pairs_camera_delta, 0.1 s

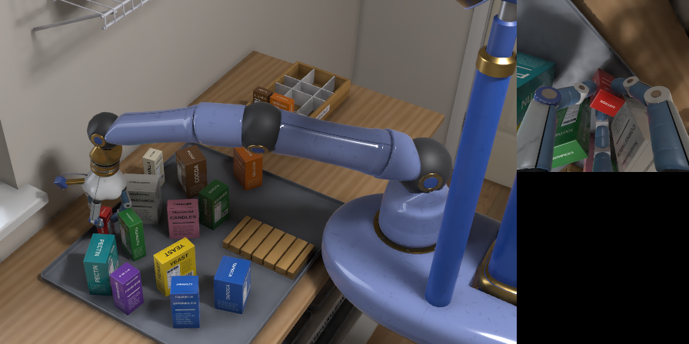R -344 100 1717, -16 73 67, 26 -62 74, 24, tips 0 -18 146, 18 10 147, -20 10 146. Base. Camera 1273, 1 -76 -65

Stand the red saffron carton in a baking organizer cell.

position x=+0 y=-3 z=-2 grip=-16 thumb thumb_x=+0 thumb_y=+5 thumb_z=-3 index index_x=-11 index_y=-6 index_z=-4 middle middle_x=+11 middle_y=-4 middle_z=-4 | base forward=+0 left=+0 turn_left=+0.0
